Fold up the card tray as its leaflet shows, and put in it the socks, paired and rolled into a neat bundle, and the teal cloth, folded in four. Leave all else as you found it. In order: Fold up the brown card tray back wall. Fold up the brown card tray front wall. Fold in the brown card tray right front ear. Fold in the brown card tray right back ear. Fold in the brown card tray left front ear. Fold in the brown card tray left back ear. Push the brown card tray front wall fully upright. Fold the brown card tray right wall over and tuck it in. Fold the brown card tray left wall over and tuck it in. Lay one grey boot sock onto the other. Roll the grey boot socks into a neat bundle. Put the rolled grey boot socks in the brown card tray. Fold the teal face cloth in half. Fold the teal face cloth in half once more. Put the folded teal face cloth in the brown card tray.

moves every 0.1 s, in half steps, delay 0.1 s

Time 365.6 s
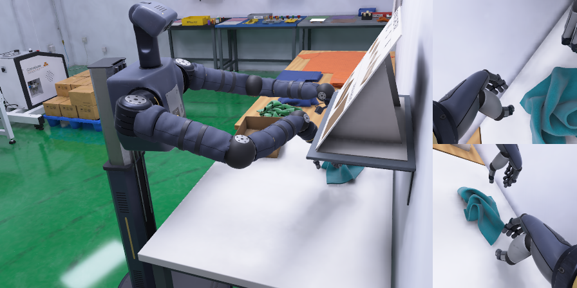C525 R586674561505600500598495521042t515518624i521575625m504575625r488576622l473578609e506622494 L625668594524597500428517567042t515481624i521424626m504425625r487424621l472422609e530625655

R515512506500490500500 L507510494511520493500
R513512505500490500500 L505512493508520495500
R513514505500490500500 L505512493508522495500
R514516507500492500500 L504514495508522495500
R514516507499492502500 L504516495508522495500
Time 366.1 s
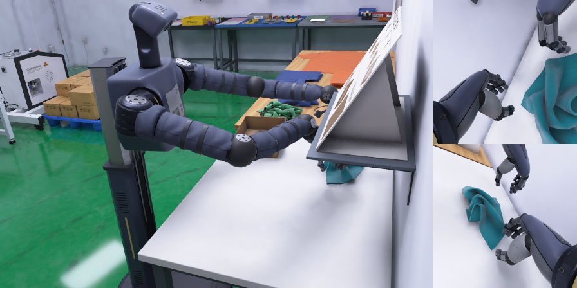C525 R590677562504600501595496530042t515518624i521575625m504575625r488576622l473578609e507623498 L626671592530595504444514582042t515481624i521424626m504425625r487424621l472422609e531625651

R512518507 L500518494508522495500
R513520505500496500500 L500516496509520493500
R511522504500496500500 L499518497509520493500
R511524504500496500500 L497522497510522495500
R509526505500496500500 L496534494508522495500
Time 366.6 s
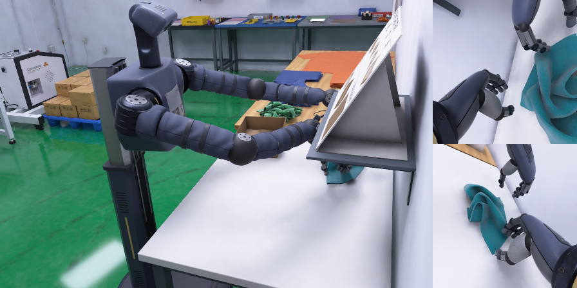C525 R593683564503600500594497534042t515518624i521575625m504575625r488576622l473578609e508625504 L627675591536593505462510592042t515481624i521424626m504425625r487424621l472422609e532627647

R506526502499496502500 L497544497507520494500
R502524501e500504511 L495554496506518496500
R500524500e499504508 L495554496506516496500
R500520500 L494546493
R500516500 L493532495
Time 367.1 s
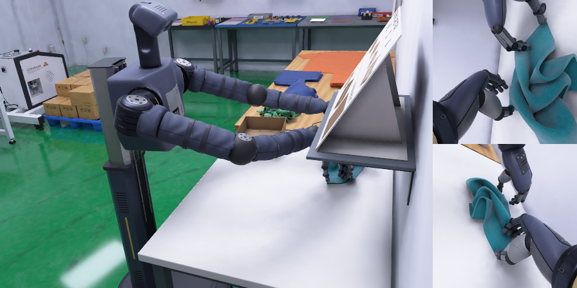C525 R595690564502600500593498536042t515518624i521575625m504575625r488576622l473578609e508627508 L626688590541591504478505597042t515481624i521424626m504425625r487424621l472422609e531631640

L494518500500500500500
R498504499t500500501i500500501
Rm500500501
Rt500502500i500499500r500495500l500494500
Rt500508499i500496499m500498500r500494500l500493500 Lt501496501i500504500m500505500r500504500l500505500
Rt501511498i500494499m500496499r500494500 Lt501495500i500505500r500505500l500506500
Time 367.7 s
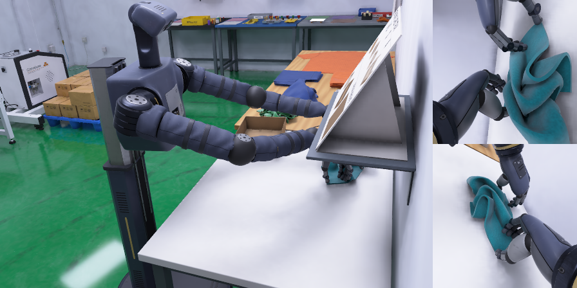C525 R594691564502600500593498536041t515519624i521575626m504575625r488575622l473577609e507628509 L625691590541591504479506598042t514481624i521424625m504425625r487424621l472422609e531632639

Rt501510498 Lt501494500i500505500m500505500r500505500l500506500
Rt501507499i500495500m500496500r500497500l500498500 Lt501494500i500505500m500505500r500505500l500505500
Rm500497500l500497500 Li500506500m500505500r500505500l500505500
Rt500504500i500496500m500497500r500497500l500497500 Lt501496500i500506500m500505500r500505500l500505500
Rt500504500i500496500m500497500r500497500l500497500 Lt501495500i500506500m500506500r500505500l500505500
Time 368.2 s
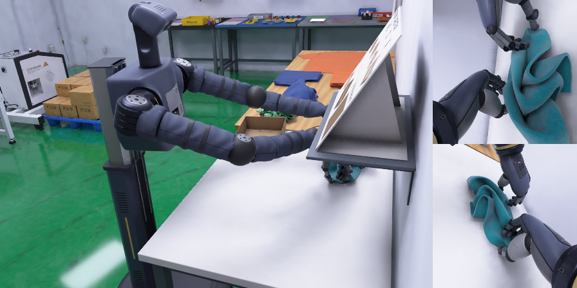C525 R594691564502600500593498536023t516531623i521568625m504570625r488568622l473570609e507628509 L625691589541591504479506598028t514474625i521431626m504433626r487432621l472431609e531632639

Rm500497500r500497500l500497500 Lt501495500i500506500m500506500r500505500l500505500
Rt500503499i500496499m500496500r500497500l500496500 Lt501495500i501506500m500506500r500505500l500505500
Rt500503499i500496499r500497500 Lt501495500i501507500m500506500r500505500l500505500
Rm500497500r500497500l500497500 Lt500495500i500507500m500506500r500505500l500505500
Rt500502500i500498500 Lt500495500i500508500m500506500r500505500l500505500
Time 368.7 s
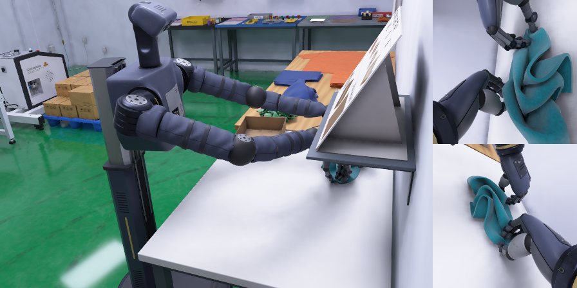C525 R594691564502600500593498536013t516536622i521563624m504565625r488563622l472565609e507628509 L625690589541591503479506598013t515468625i521438626m504442626r487440621l472439609e531632639

Rt500502500i500498500r500498500 Lt500495500i500508499m500506500r500505500l501505500
Rt500502500m500498500l500499500 Lt500494500i500509499m500506500r500505500l501505500
Rt500502500i500498500r500498500l500498500 Lt500493499i500509498m500507499r500505500l500505500
Rt500502500i500498500m500498500 Lt500493499i500503499r500505500l500505500
Rt500502500i500498500m500498500r500498500l500498500 Lt501490497i500507498m501504498r500505500l500504500
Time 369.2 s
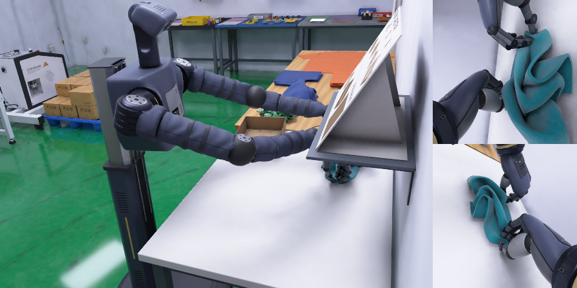C525 R594691564502600500593498536008t516539622i521560624m504563624r488560622l472562609e507628509 L625690589541591503479506598002t515465626i521446627m503450627r487449622l472448609e531632639

Rt499503500i500498500m500498500r500498500l500498500 Lt501485496i499510497m501504498
Ri500498500m500498500 Lt501483494i499511496m501505497
Rt500503499i500497499m500497499r500498500l500498500 Li499511496
Rt500503499r500498500l500498500
Lt501484495m500502499
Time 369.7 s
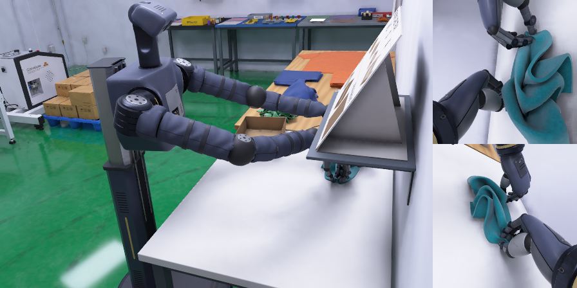C525 R594691564502600500593498536004t516541622i521558624m504561625r488558622l472559609e507628509 L625690589541591503479506598000t515463625i521446627m504454625r487453622l472451609e531632639

Rm500498500
hold
hold
Ri500497500r500499500
hold
Rt500503499l500499500
Rt500504499m500498500r500499499
hold
Ri500497499r500499500l500499500
Rt500505499m500497499r500499500
hold
Ri500496499r500499500l500499500
Rr500499500
Rm500497499
Rt499505498r500499500
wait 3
R500498500 L499504502
R500494500 L499500502
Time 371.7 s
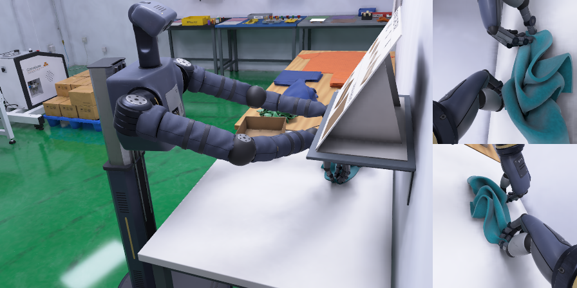C525 R594691564502600500593498536002t517541623i521557625m504558625r487554622l472555609e507628508 L625690589541591503479506597000t515463625i522446627m504455624r487453622l472451609e531632639

R501486498 L499492502
R499478497 L497484501
R495476496 L496478500
R492478497501498498500 L496476500
R493478495501496498500 L496476500
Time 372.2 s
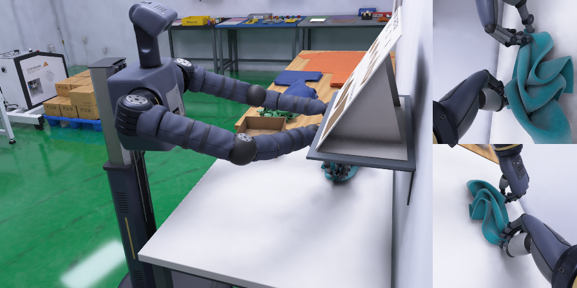C525 R594687564502600500593498536001t516541623i521557625m504557624r487553622l472555609e507626506 L625687589541591504478506597000t515462625i522445627m504455624r487453622l472451609e531632642

R495478496500496500500 L494478498
R493478495502496501500 L494478498
R491478497502494501500 L494478498e503486516
R489480494500494500500 L494478498
R489480494500496500500 L492478497
